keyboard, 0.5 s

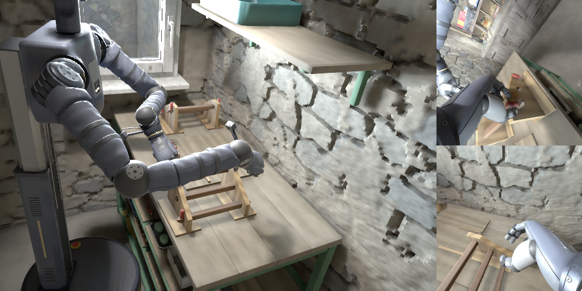R 165 673 996, -23 84 50, 90 0 43, 36, tips 15 21 124, 24 73 125, 7 72 125, -10 40 66, -21 39 60. L -96 746 1025, 31 94 16, -45 0 89, 13, tips 15 -27 125, 15 -66 126, 7 -44 73, -10 -40 66, -22 -40 59. Base. Camera 907, 6 51 86, 99 -12 0

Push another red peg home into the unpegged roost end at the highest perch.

L> a13 r24 w36 k4 q6 j3 x1
